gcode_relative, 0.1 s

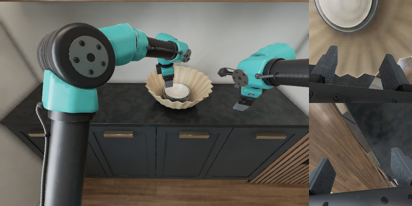R 530 -272 257, 34 -4 -94, 92 -21 34, 94. L 679 22 219, 23 -9 -97, -95 -25 -20, 71. Camera 53 10 613, 74 9 -67, 12 -99 0

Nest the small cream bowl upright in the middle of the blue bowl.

T1 G91 G1 X0.0 Y0.1 Z0.0
T2 G91 G1 X-10.0 Y20.2 Z5.7 A0.2 B-0.9 C1.4 S94.0
